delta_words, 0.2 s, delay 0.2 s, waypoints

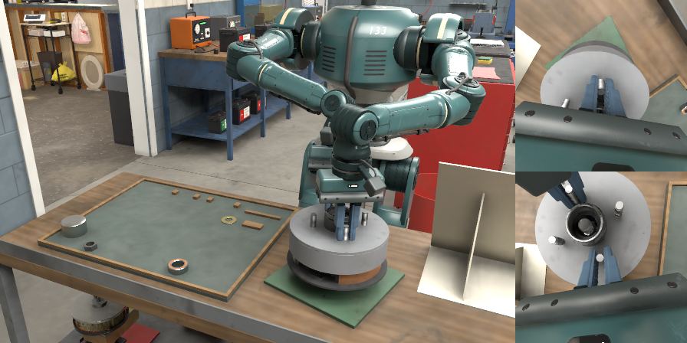R 154 437 857, -7 87 -49, -99 0 15, 11. L 161 440 755, 0 100 0, -100 0 -6, 11. Base. Camera 1444, 0 39 92, 100 0 0

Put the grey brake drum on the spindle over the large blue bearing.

R right 1 down 15 away 1 tipnear 1 close 11 L left 1 down 15 away 4 tipleft 1 close 11 B500501500
